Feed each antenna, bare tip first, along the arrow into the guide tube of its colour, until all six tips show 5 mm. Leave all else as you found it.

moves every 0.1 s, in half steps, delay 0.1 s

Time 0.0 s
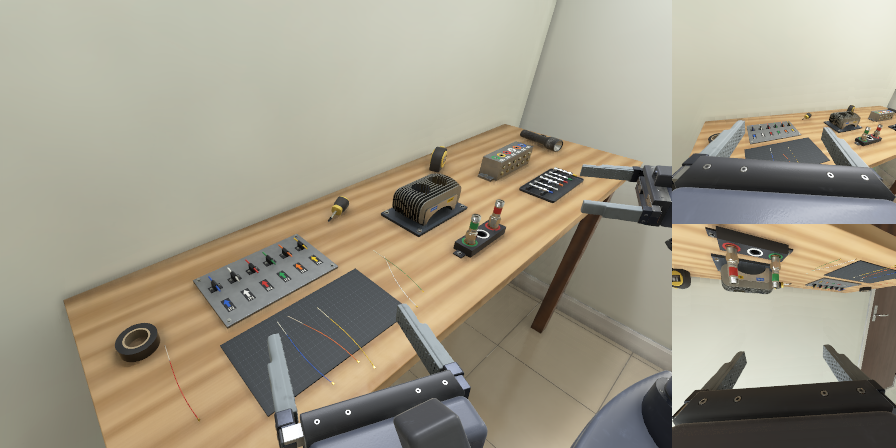C534 R607570388412511545456511411110e664505310 L503563305470508595595500530110e576505235

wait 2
L496502500498498501500
L489506502496496500500
L483512503491496501500
L479516504488494503500
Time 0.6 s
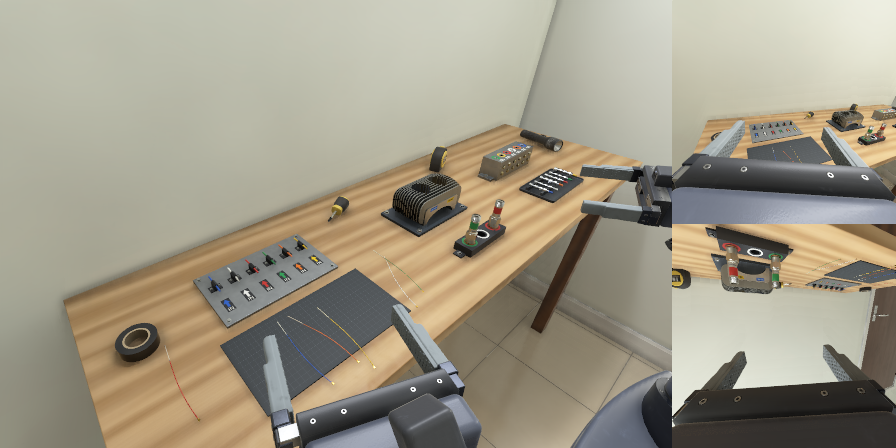C534 R607570388412511545456511411110e664505310 L501563305469510594595501532110e575505235

L472520503484490505500
L465522505481488504500
L460526503479486504500
L457528503477486505500
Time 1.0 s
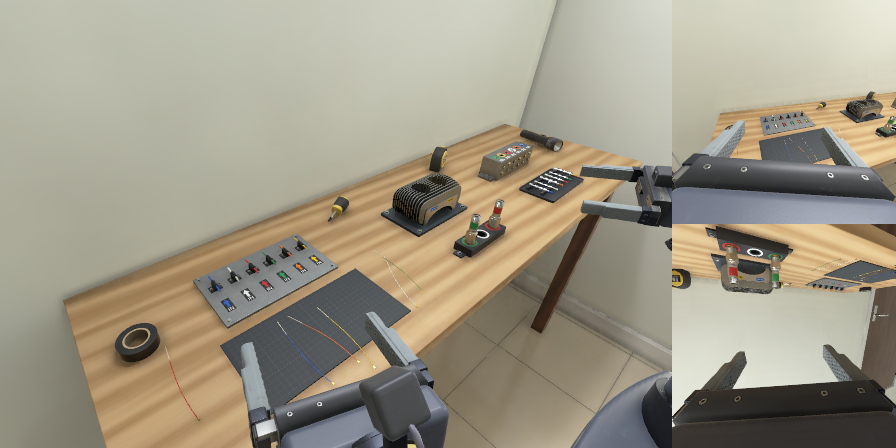C534 R607570388412511545456510411110e664505310 L495568306462520590592507537110e573505235

L453530500473484505500e482500494
L451530500471482506500e481502493
L450530498469480507500e481502495
L449530493466480506500e478500499
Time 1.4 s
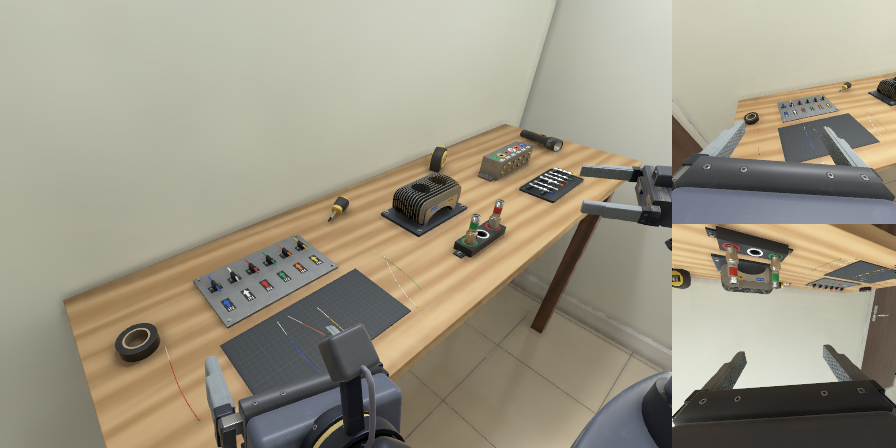C534 R607570388412511545456510411110e664505310 L485574307451534580587519545110e569505234

L453528491465480505500e478500499
L454524490464478506500e477500500
L459522487461478505500e474502499
L466518483462478502500
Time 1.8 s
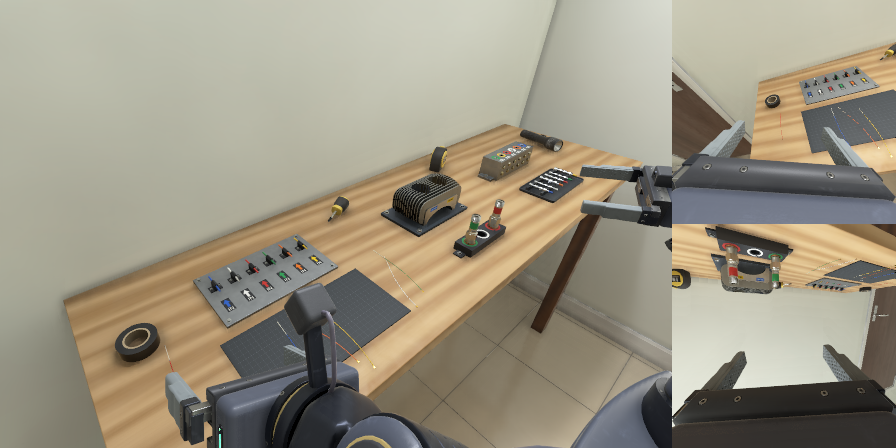C534 R607570388412511545456510411110e664505310 L475580305439550561579535551110e564505234

L469516484462478502500
L475514489464478498500
L483510506468480494500
L492512529476480487500
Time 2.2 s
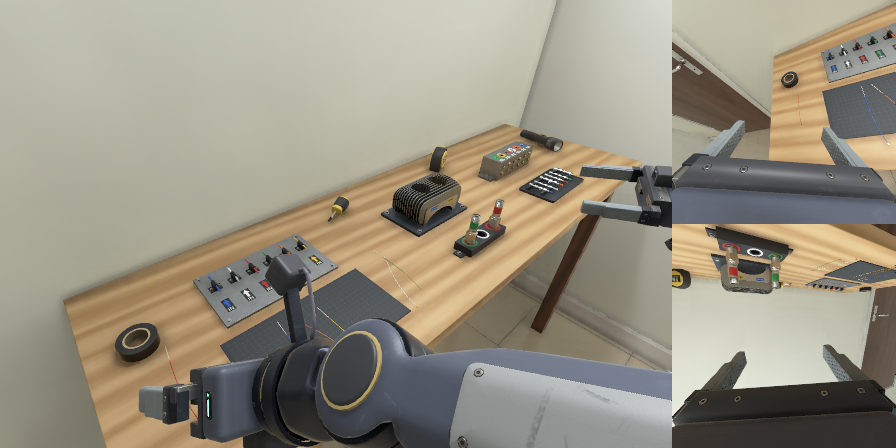C534 R607570388412511545456510411110e664505310 L469583303431563536571548551110e558505235

L503518555485482479500
L517524578490482471500
L532528588494484466500e394528545
L543530586495486465500e399534550
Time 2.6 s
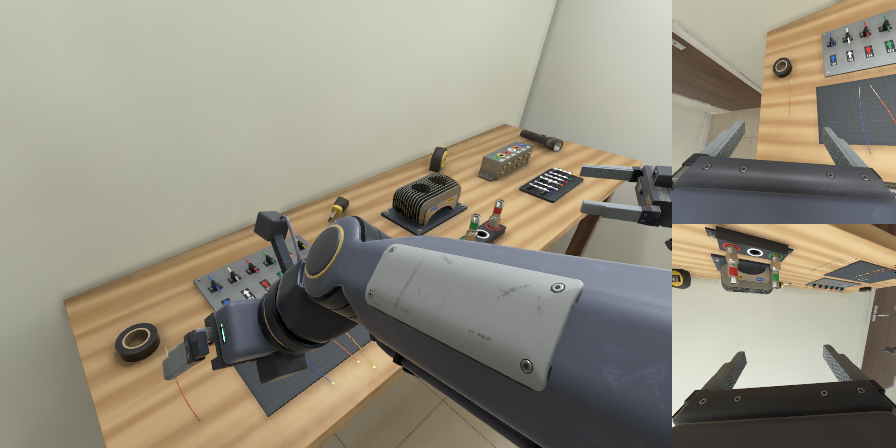C534 R607570388412511545456510411110e664505310 L470587316439577520572542555110e541507240

L551532584495488465500e405540555
L555530579495490465500e418540557
L558528572495492465500e426544559
L557526564495494468500e435544556
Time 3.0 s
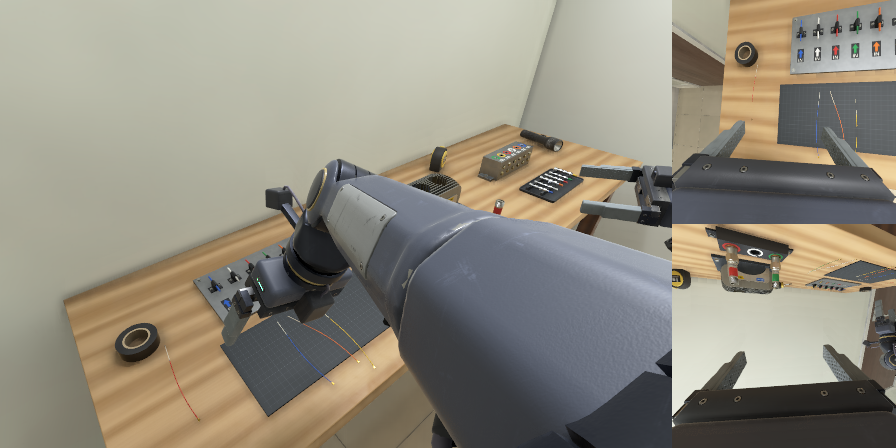C534 R607570388412511545456510411110e664505310 L481594333459591513576525560110e521515251

L558524556493496469500e444544555
L558520549494496471500e454544551
L556518543494496471500e459542548
L551516534494496475500e466540544
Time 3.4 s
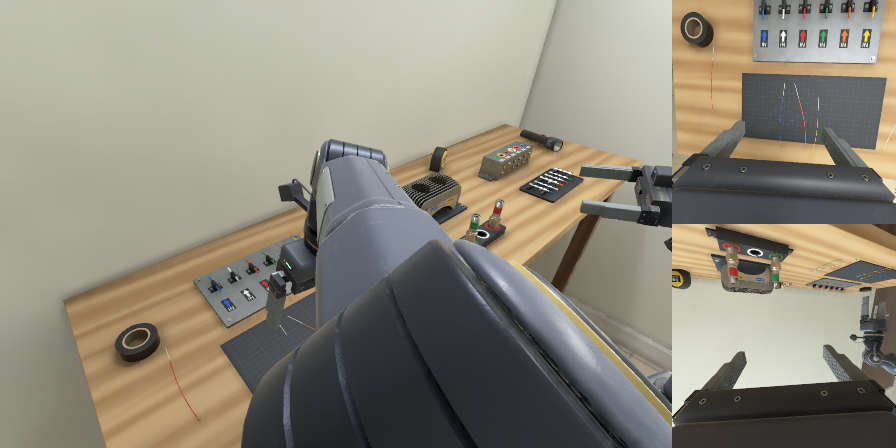C534 R607570388412511545456510411110e664505310 L493599344480598507578511562110e510524262

L545512529494498478500e473536540
L541510522493498481500e479532534
L533506515493500485500e483524526
L527506509495500489500e487520522
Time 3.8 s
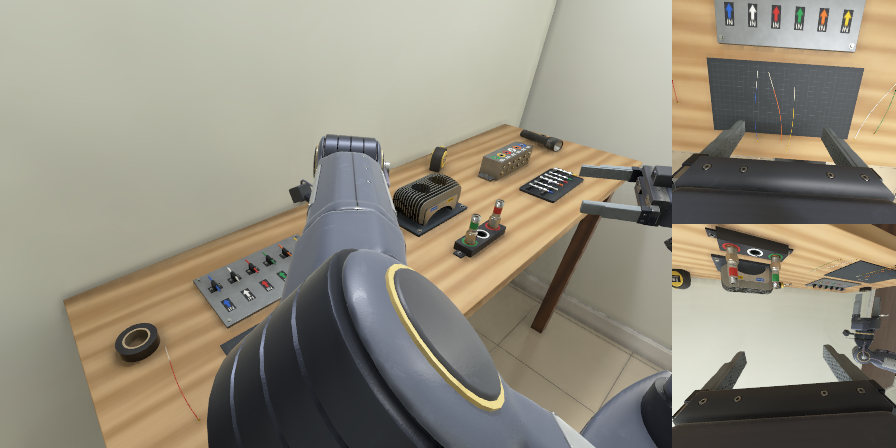C534 R607570388412511545456510411110e664505309 L502601350495600502578503563110e504532271

L518504506498500492500
L511500503
L505498501499500498500
L502498499
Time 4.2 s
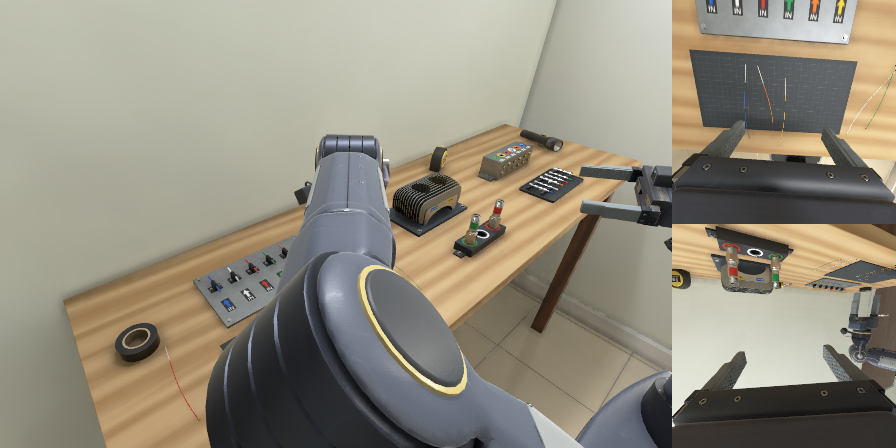C534 R607570388412511545456510411110e664505310 L505602351500600500578500563110e502534274

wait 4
L501498497
hold
hold
R471494506518492491460 L502500499500500500460
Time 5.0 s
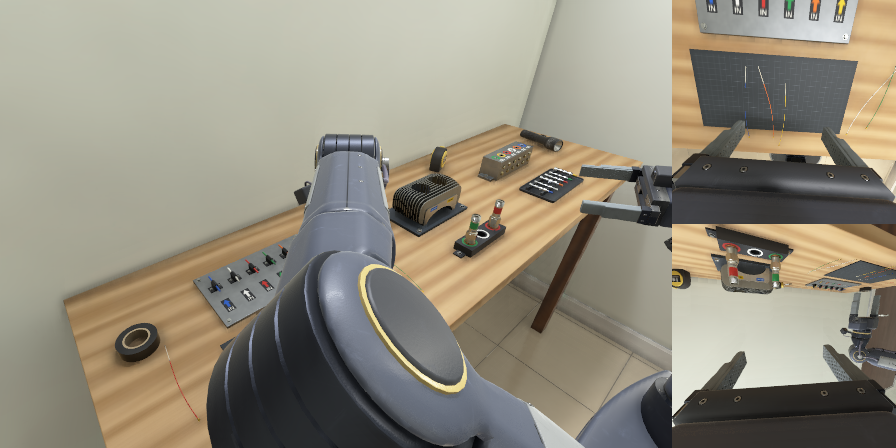C534 R607570388412511545456510411110e664505310 L505602351500600500578500563110e502534274

R438490517539482479460 L502504499500500500460
R409492527552474471460 L502506499500500500460
R391496533560470468500 L502508499
R379500536565470468500 L502508499500500500460
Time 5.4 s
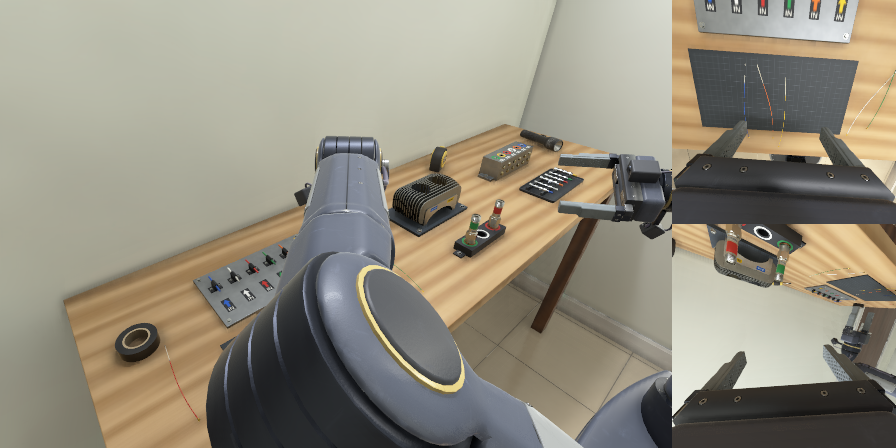C534 R595569391408513538468535412110e666505317 L505603351500600500578500563097e502535274

R374504539567468468460 L502508499500500500460
R374508539567468471460 L501508497500500500460
R372514540565468472460 L501508497500500500460
R377518540563470473460 L501508497500500500469
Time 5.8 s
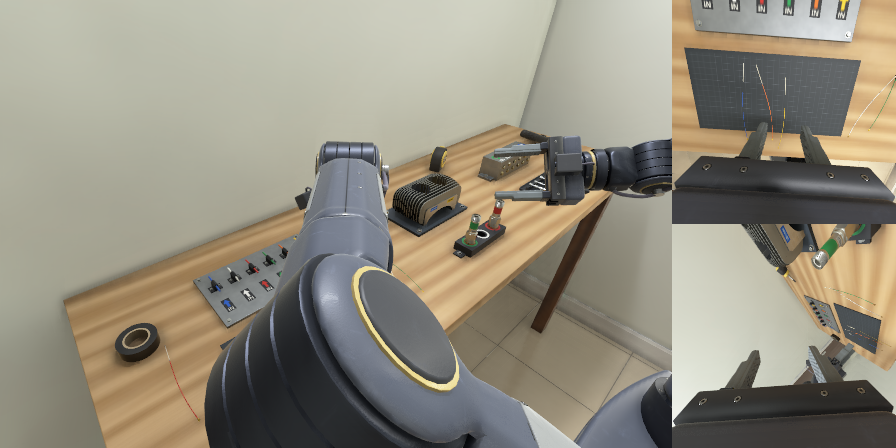C534 R570570400405520524499576435062e666507342 L505605351500600500578500563040e502535274

R375520541563470473460 L501508497
R372524540563468473500 L501508497
R374526539562466474500 L502508499
R378528539563466476500 L502508499
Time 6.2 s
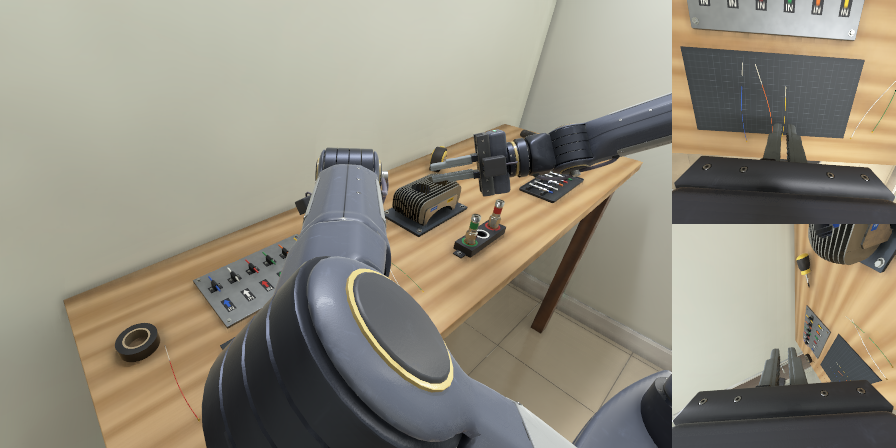C534 R544574408405530513526594476005e654514365 L505607351500600500578500563007e501536274

R378530539563466476500 L502508499
R377534537564464475500 L501508497
R379536531567462476500 L501508497
R381538528567460476500 L501508497
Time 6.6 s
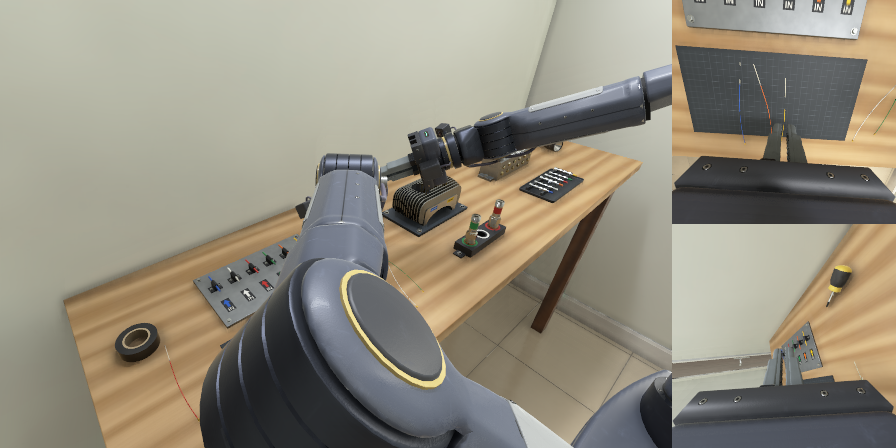C534 R518581416409542505542587525005e632523376 L505609352500600500578500563007e501536274

R392538523565460477500 L501508497
R398540517567458476500 L502508499
R410540513565458477500 L502508499
R418538503564456475500 L502508499
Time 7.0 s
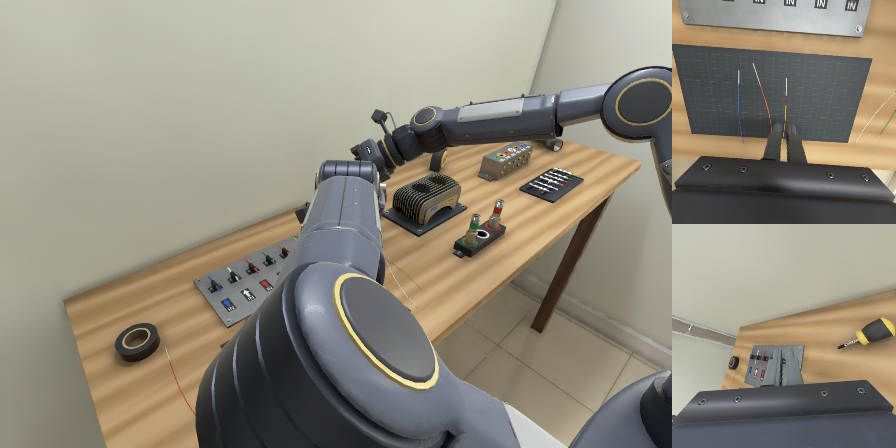C534 R495589421417555502539557572005e606535377 L505611351500600499578500563007e500537275

R431536498563456476500 L502508499
R446532488559458478500 L502506499
R461526486550464482500 L502504499
R480512491529480490500 L503502498
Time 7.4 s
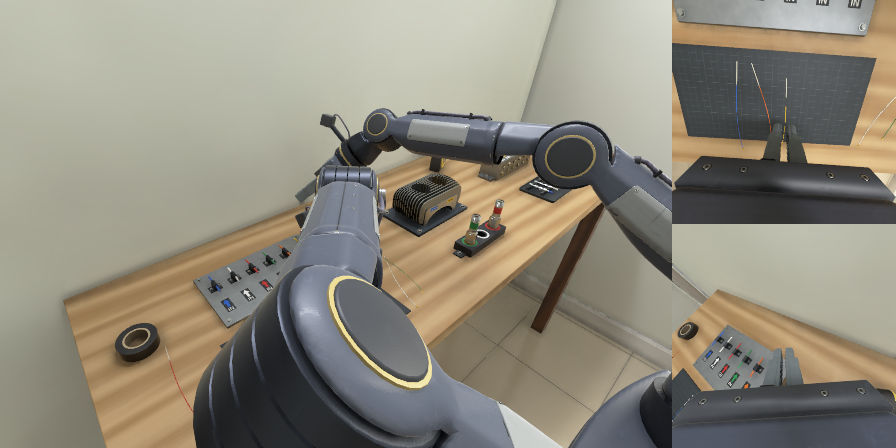C534 R480597421427568504518513598005e587551373 L505613351500600500578500563007e500538275

R495504496511492495500
hold
hold
hold
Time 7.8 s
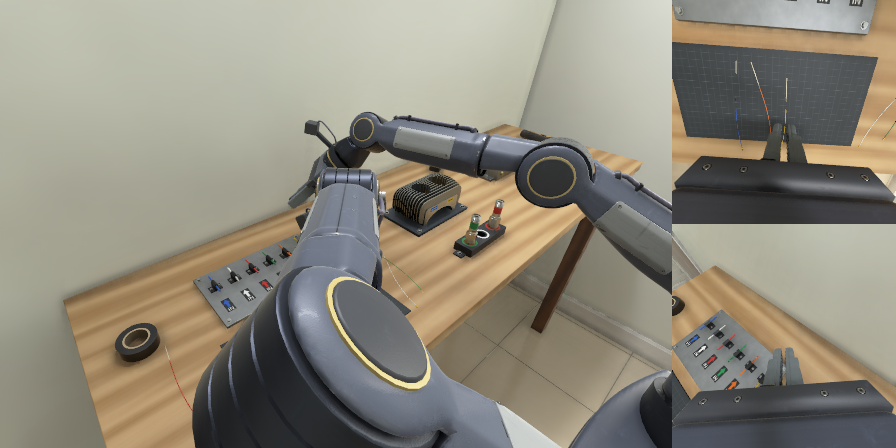C534 R477599420430571506508500600005e583555372 L505613351500600500578500563007e500538275

hold
R503496498
R505496497
hold
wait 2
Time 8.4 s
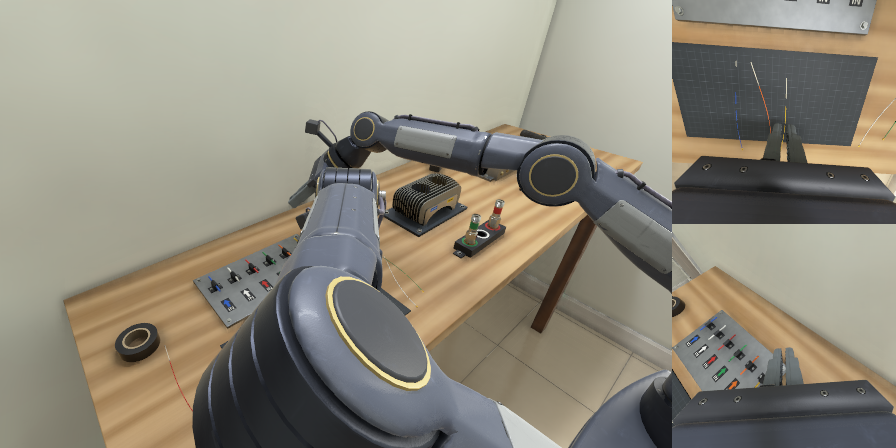C534 R477599420430571506509500600005e583554372 L505613351500600500578500563007e500538275

L504526500500496500500
L506548499500492500500
L505546497
L503522498
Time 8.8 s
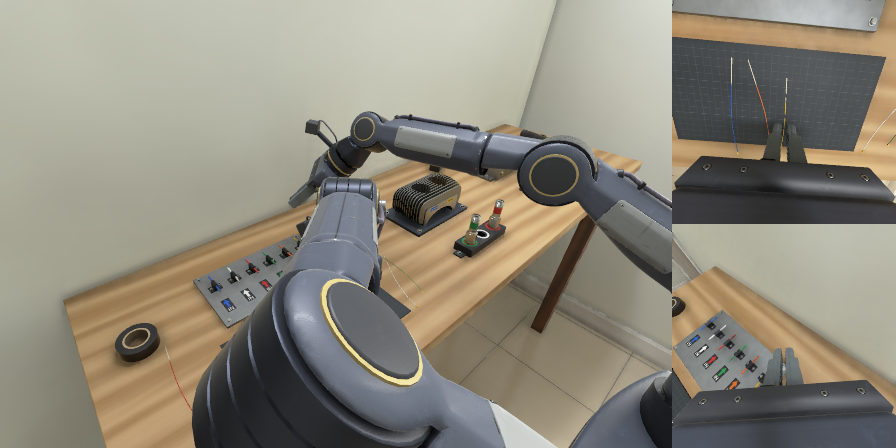C534 R477599420430571506509500600005e583554372 L505618351500600499576500565007e499539276

L503508498
R504498500
hold
hold
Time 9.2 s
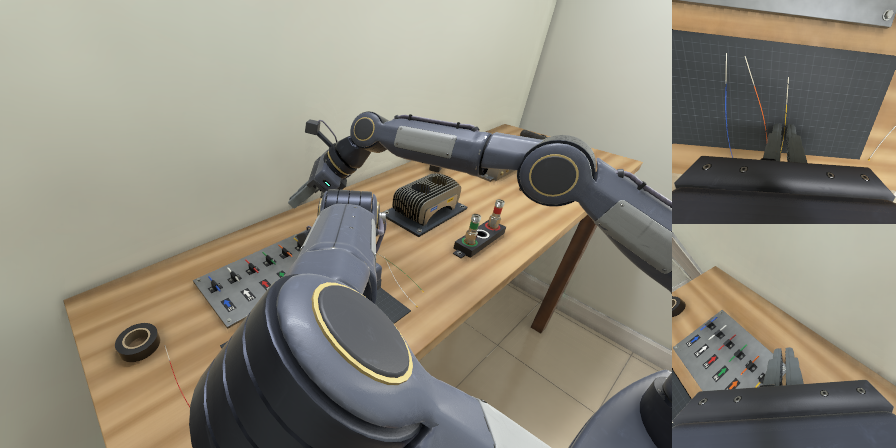C534 R477599420430571506509500600005e583554372 L506621351500600500575500566007e499540276

hold
L502500499500500500497
hold
hold
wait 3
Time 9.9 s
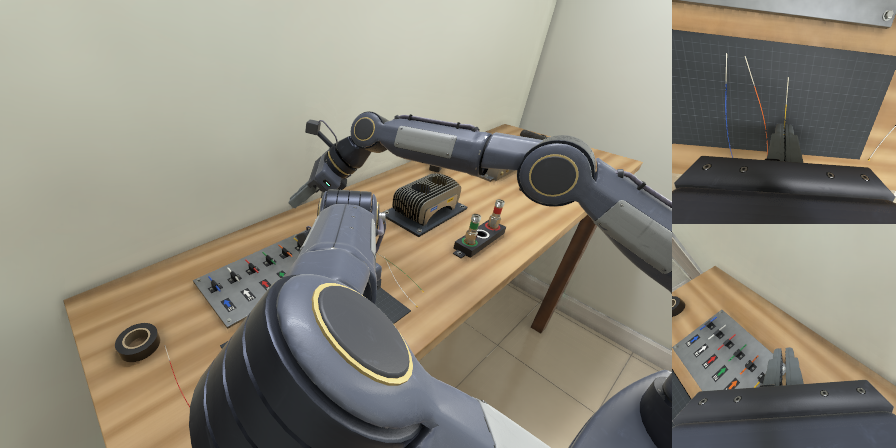C534 R477599420430571506509500600005e583554372 L506621351500600500575500566001e499540276

L503498501502500499500
L503484505508500493500
L504468514514500484500
L503462524519500477500
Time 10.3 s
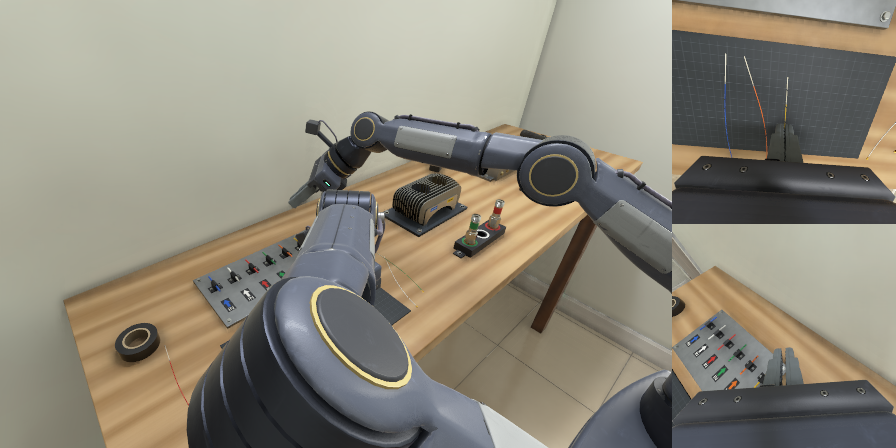C534 R477599420430571506509500600005e583554372 L506620352502600502575497566001e498540275

L503468536522502475500
L502478546524502474500
L503482555524500474500
L500488561523500472500
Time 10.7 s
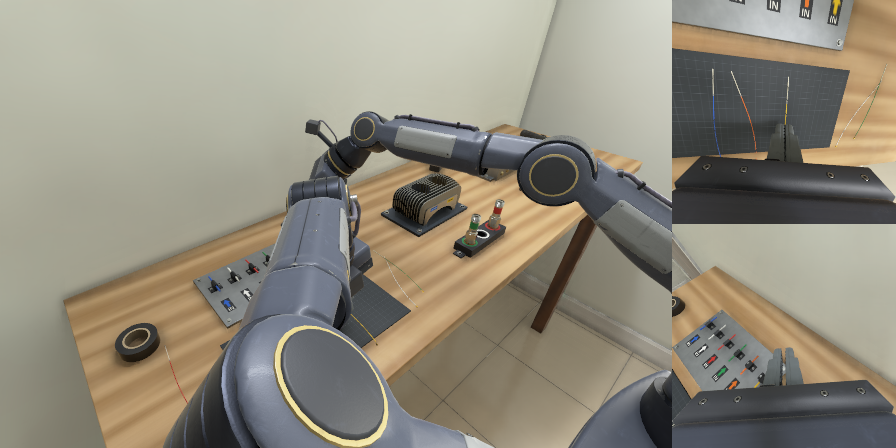C534 R477599420430571506509500600005e583554372 L506614358519597516574475563001e495544271

L497494565523500472500
L493502565524500474500
L492504568526500473500
L487510564526500473500
